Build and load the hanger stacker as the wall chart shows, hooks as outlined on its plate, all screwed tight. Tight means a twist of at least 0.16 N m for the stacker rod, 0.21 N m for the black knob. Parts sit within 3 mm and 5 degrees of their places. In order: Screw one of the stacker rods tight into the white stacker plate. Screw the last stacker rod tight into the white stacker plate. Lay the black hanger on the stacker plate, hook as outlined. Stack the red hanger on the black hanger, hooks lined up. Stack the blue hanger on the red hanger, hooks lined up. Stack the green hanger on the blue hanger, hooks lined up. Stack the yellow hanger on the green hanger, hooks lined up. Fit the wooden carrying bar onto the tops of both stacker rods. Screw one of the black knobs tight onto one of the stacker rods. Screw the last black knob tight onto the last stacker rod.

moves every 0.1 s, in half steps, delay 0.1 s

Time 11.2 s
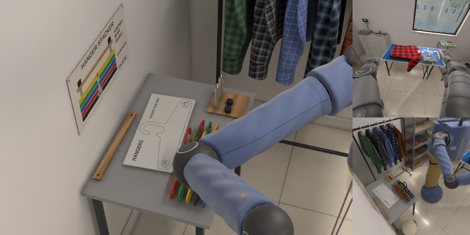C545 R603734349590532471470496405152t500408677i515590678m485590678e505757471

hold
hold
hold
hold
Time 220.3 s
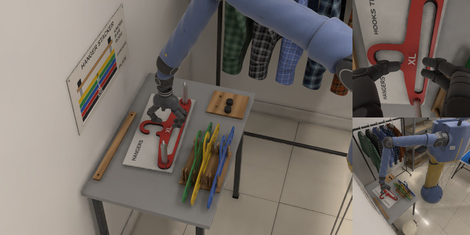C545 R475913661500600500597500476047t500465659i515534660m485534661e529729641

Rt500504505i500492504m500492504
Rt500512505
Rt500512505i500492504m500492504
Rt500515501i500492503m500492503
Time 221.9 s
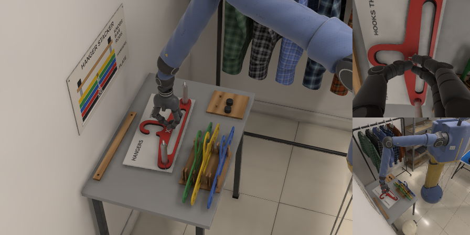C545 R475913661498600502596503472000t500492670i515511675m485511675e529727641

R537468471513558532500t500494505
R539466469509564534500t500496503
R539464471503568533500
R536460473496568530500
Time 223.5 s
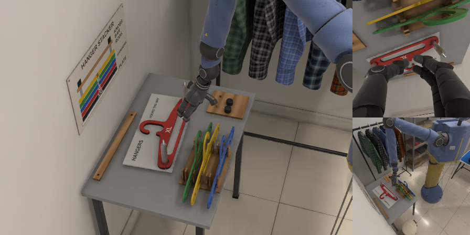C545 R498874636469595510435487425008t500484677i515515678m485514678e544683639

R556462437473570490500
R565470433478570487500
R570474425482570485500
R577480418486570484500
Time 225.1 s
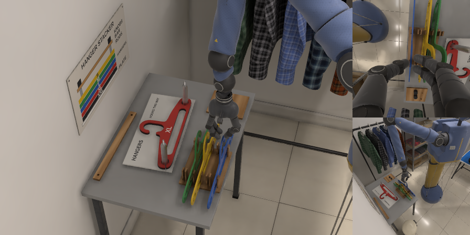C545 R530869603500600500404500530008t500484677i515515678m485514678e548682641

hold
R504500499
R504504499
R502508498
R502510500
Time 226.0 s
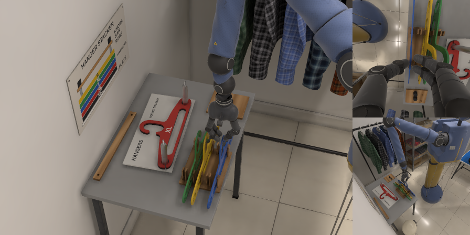C545 R530873603500600500404500530008t500484677i515515678m485514678e547685642

R504510499
R504510501
R504508501
hold
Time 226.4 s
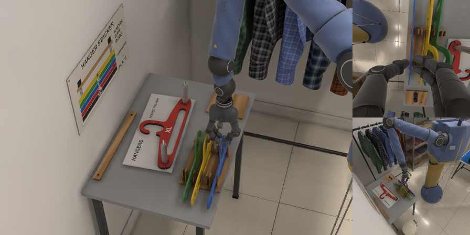C545 R530876603500600500404500530008t500484677i515515678m485514678e546688643

R502500498
hold
hold
Rt500509497i500492497m500492497
Rt500517493i500485493m500485493
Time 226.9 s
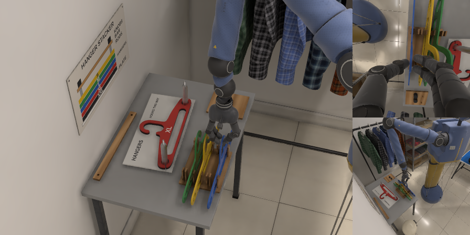C545 R530876603500600500404500530008t500484677i515515678m485514678e545688643

Rt500516493i500486493m500486493
Rt500524487i500482491m500482491
Rt500525486
hold
Rt500524487i500482491m500482491
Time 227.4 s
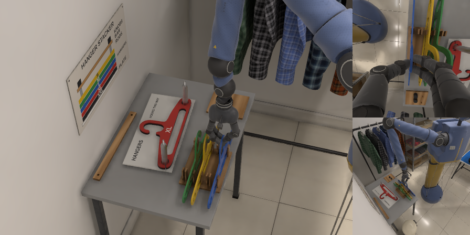C545 R530876603500600500404500530000t500489675i515511676m485511676e545689643

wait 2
R502478500
R502460500
R504446499
R506438501
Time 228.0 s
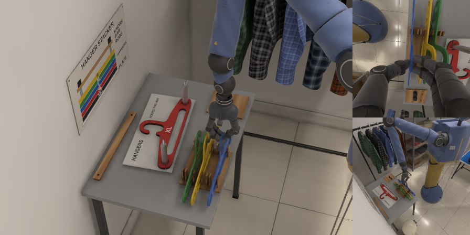C545 R530871603499600500404499530000t500489675i515511676m485511676e547685642

R508422517
R513414538e550408475
R524426570
R534448596
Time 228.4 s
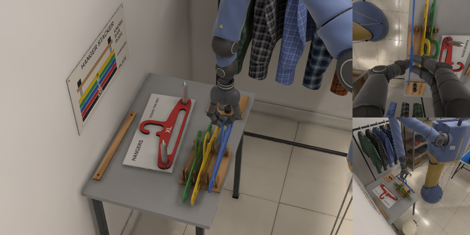C545 R532855609499600500404499530000t500489675i515511676m485511676e556668638

R538468611
R539478617
R539482617
R538484615
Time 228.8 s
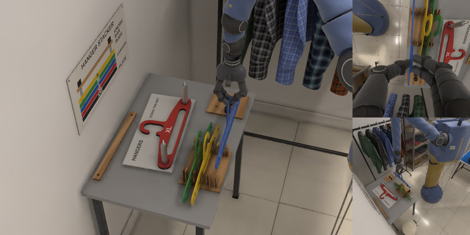C545 R539849633499600500404499529000t500489675i515511676m485511676e567656636

R540482613
R540482611
R538480611
R529478607
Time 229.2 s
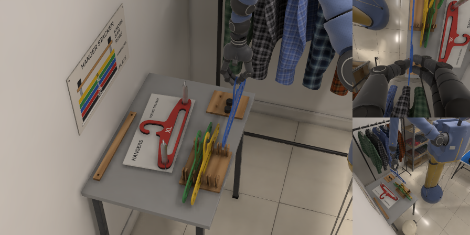C545 R547846658499600500404500529000t500489675i515511676m485510676e575653638

R484484581512502502500e486510502
R433492545521502505500e460516494
R395492513525500510500e455516491
R380490494526496514500e459516492
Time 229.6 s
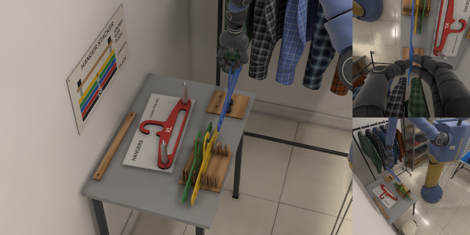C545 R540843673497600508405494530000t500489675i515511676m485511676e574653638

R381488486525492522500e468518497
R381488483520486527500e477520505
R385492485516482531500e486530516
R385504485511480534500e489546531
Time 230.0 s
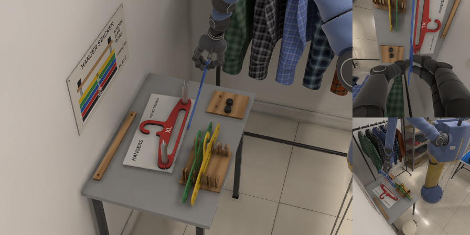C545 R514841672480595522405476521000t500489675i515511676m485511676e569655636

R389530488505478535500e487570547
R398556491499478534500e481594560
R414580495491478531500e473614563
R430594498486480528500e465626558
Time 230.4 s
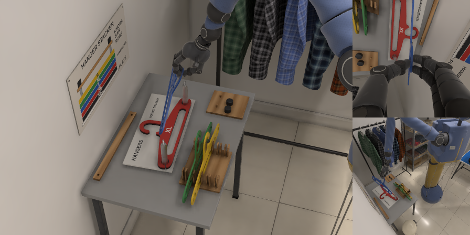C545 R491849670456588519411454506000t500489675i515511676m485511676e567667644

R445602500484484524500e457636548
R460600500485486518500
R476582497490492513500
R491556493
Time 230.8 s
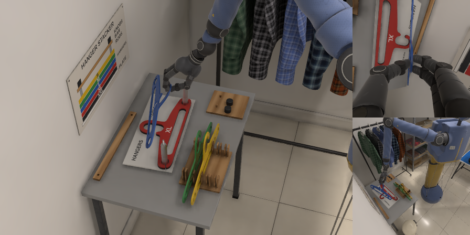C545 R480871671443582504418443502000t500489675i515511676m485511676e559691653

R499530492499500504500
hold
hold
hold
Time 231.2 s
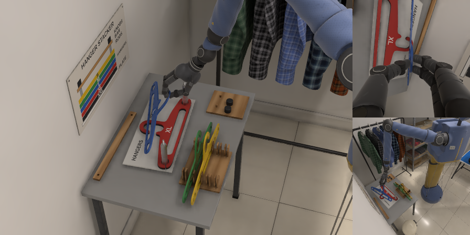C545 R479877670441581503419441502000t500489675i515511676m485511676e556699655

hold
hold
hold
hold
R501498496
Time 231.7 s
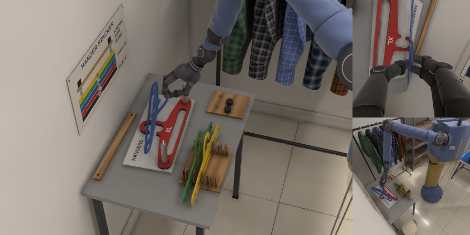C545 R479877670441581503419441503000t500489675i515511676m485511676e555700655

hold
hold
hold
R504516501
R508536501500498502500
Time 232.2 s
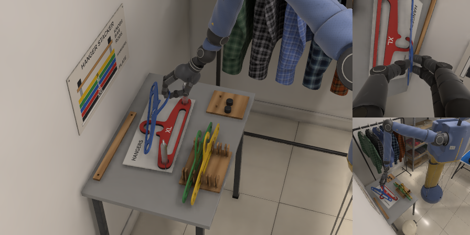C545 R479877670441581503419441503000t500489675i515511676m485511676e555700655

R528548500
R551548499499500504500
R561554497499500506500
R559560497501500508500
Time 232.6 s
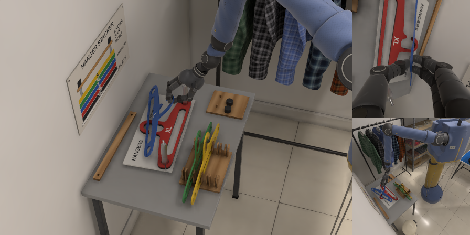C545 R484887671440580502420440502000t500489675i515510676m485510676e552708655

R553568496501500508500
R545572495501500508500
R535570497501500506500
R527566496501500504500
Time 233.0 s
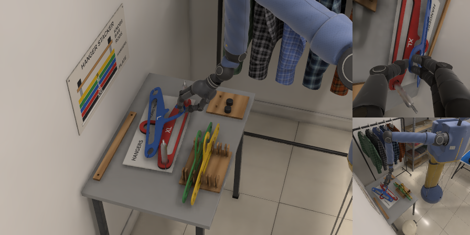C545 R495901670435576502424435502001t500486677i515510675m485510675e544726653

R519558497502500502500
R515548496
R510530498i500484493m500484493
hold
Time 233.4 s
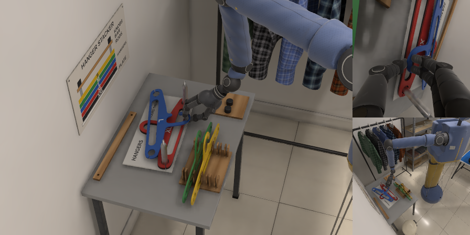C545 R499913670431573502427431502005t500482679i515510674m485509674e538743649

hold
hold
R502498498499500494500t500493496i500531504m500531504
R504496499t500478497i500532503m500532503
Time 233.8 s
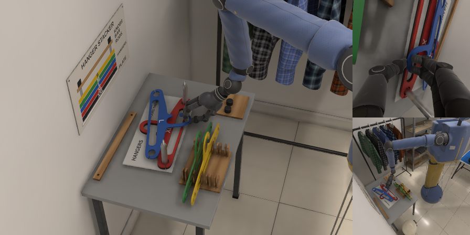C545 R499914670431572502428431502006t500481679i515510674m485509674e537745649

R510492498t500479498i500524502m500524502
R516484498t500487500i500509500m500509500
R518474499501500494500t500490496i500507496m500507496
R514468500499500490500t500497490i500498483m500498483
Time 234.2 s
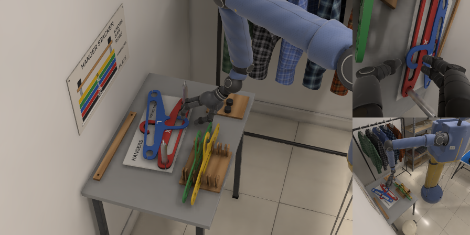C545 R501913670433574502426433502052t500463676i515537677m485537677e538742650

R489470506499498478500t500502485e506430501
R461476515497496463500t500505495i500502501m500502501
R429490518497494451500t500498501i500500497m500500497
R411502513497498449500t500499499
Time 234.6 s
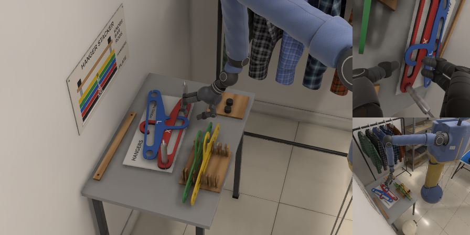C545 R500909671444583501417444501051t500463663i515536664m485536664e540729651

R407510500499502451500t500500495
R408508493501504452500t500502498i500499500m500501500
R410504491501504452500t500501498i500501500m500501500
R414502491500502456500t500500501i500499499m500499499
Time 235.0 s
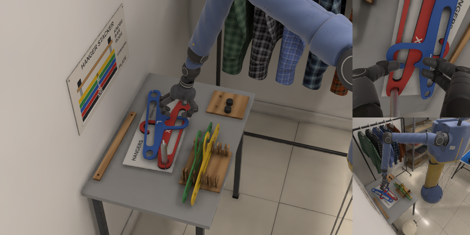C545 R481911672476597500403476501050t500463662i515535661m485535661e540724650

R440506493500502470500t500503500i500497498m500496498
R471516494501502482500t500501498i500501500m500501500
R492514497m500501500
Rm500502501
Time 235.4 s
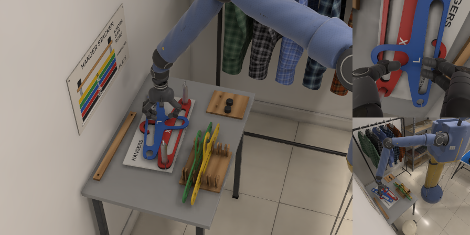C545 R469913671499600499400499503046t500465661i515533660m485533660e535736647

R502498500
hold
hold
hold
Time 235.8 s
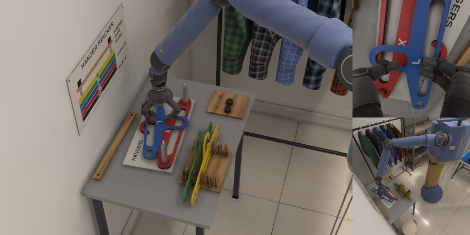C545 R469914671500600500400500503049t500464660i515535661m485535661e534738646

hold
hold
R504496501
hold
R504496501
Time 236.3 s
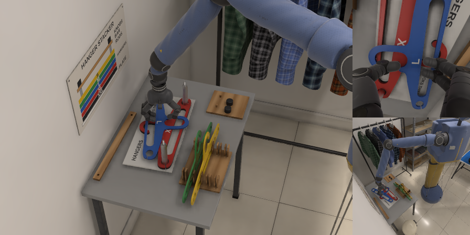C545 R468914671500600500400500503049t500464659i515535661m485535661e534738646

hold
hold
R494506501
R486516502500498500500
R488522500
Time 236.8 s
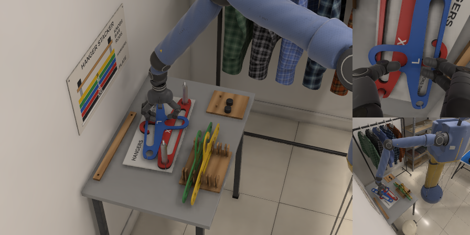C545 R468915671500600500400500503049t500464660i515535661m485535661e534739646

R496524499
R502516500
R504510499
hold
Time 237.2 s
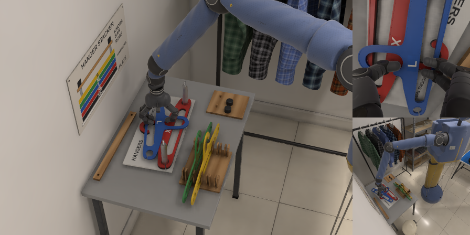C545 R466920672500600500400500502049t500464660i515535661m485535661e532745645

R502500498
R502496500
hold
hold
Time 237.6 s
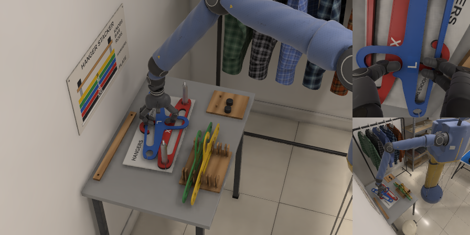C545 R466921671500600500400500502049t500464660i515535661m485535661e532746644

hold
R502498500
hold
R502500498
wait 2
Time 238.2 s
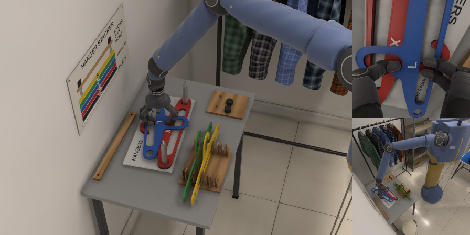C545 R466921671500600500400500502049t500464660i515535661m485535661e532746644

hold
Rt500504499i500495499m500495499
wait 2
Rt500506500i500495500m500495500
Ri500495500m500495500
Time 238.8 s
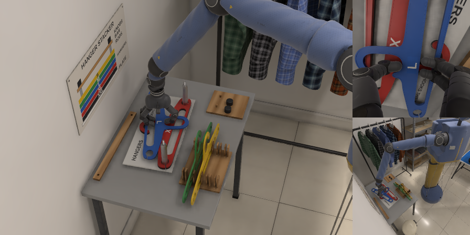C545 R466922671500600500400500502041t500468659i515531660m485531660e532746644

Rt500501500i500495500m500495500
Rt500501499i500499499m500499499
Rt500503498i500499499m500499499
R504492501
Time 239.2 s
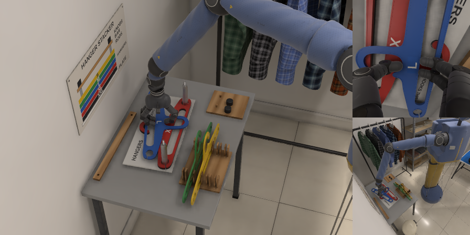C545 R466921671500600500400500502037t500469659i515528660m485528660e532746644

R504486501t500504498i500498499m500498499
R502474500t500503499i500497499m500497499
R502462498t500503499
R502438500t500504499i500497499m500496499
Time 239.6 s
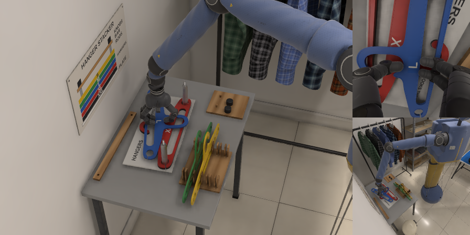C545 R466919671500600500400500502035t500471658i515528660m485528660e533744645

R502408500i500496499
R502386500t500505498m500495498
R502376498
R514386502500490498500t500506497i500495498m500494498
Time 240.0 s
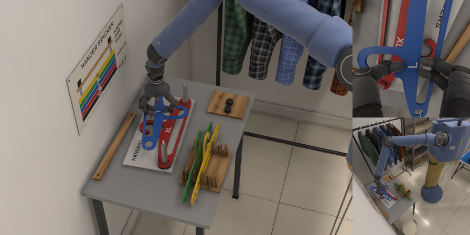C545 R466902672500600500400499502035t500471659i515528660m485528660e537729648

R529408506500470498500
R545440509499450496500
R555474510499438494500
R555494510501430494500
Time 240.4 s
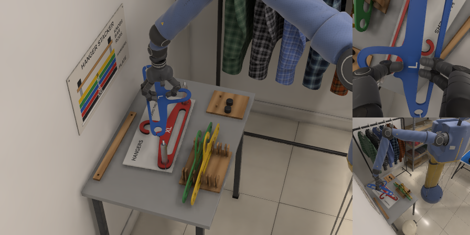C545 R471883673500600501402501482035t500471659i515528660m485528660e543711650

R547498507499430496500
R538496502498430498500
R529498494498430498500
R520498489498428498500
